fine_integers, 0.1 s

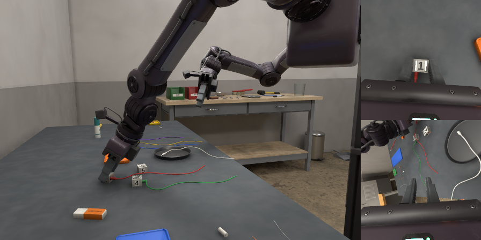R 397 175 194, -23 77 -60, 38 -50 -78, 18. L 475 523 19, 46 22 -86, 45 -89 1, 29. Camera -85 935 277, 59 -79 -16, -80 -60 -1
39729,17481,19365,-21430,-5633,357,1773,47458,52285,1910,-28434,-6865,-7799,2932

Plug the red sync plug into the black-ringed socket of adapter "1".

39746,17504,19361,-21431,-5634,360,1773,47466,52333,1875,-28434,-6872,-7796,4632
